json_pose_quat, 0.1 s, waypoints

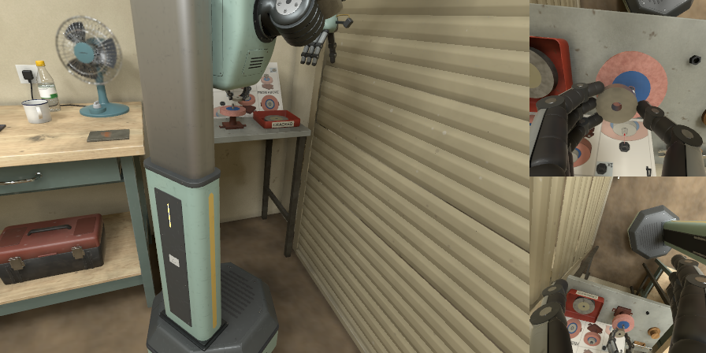R 383 -176 1216, -1 0 -100, -99 16 1, 126, tips 0 -75 145, 23 74 147, 0 74 147, -23 74 147. L 478 267 998, 2 0 -100, -82 57 -2, 49, tips 0 33 145, 23 -25 146, 0 -34 147, -23 -26 146. Base. Camera -644 -625 1326, 75 47 -46, 56 -83 6
{"right": {"position": [0.383, -0.176, 1.216], "rotation": [0.004, 0.646, -0.763, -0.005], "gripper": 0.126, "thumb": [0.000, -0.075, 0.145], "index": [0.023, 0.074, 0.147], "middle": [0.000, 0.074, 0.147], "ring": [-0.023, 0.074, 0.147]}, "left": {"position": [0.478, 0.267, 0.998], "rotation": [0.010, -0.462, 0.887, -0.006], "gripper": 0.049, "thumb": [0.000, 0.033, 0.145], "index": [0.023, -0.025, 0.146], "middle": [0.000, -0.034, 0.147], "ring": [-0.023, -0.026, 0.146]}, "base": [0.000, 0.000, 0.000]}

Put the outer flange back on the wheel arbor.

{"right": {"position": [0.384, -0.176, 1.216]}, "left": {"position": [0.464, 0.273, 0.997], "rotation": [0.007, -0.462, 0.887, -0.003], "gripper": 0.034, "thumb": [0.000, 0.023, 0.143], "index": [0.023, -0.023, 0.146], "middle": [0.000, -0.025, 0.146], "ring": [-0.023, -0.022, 0.144]}, "base": [0.000, -0.001, 0.000]}
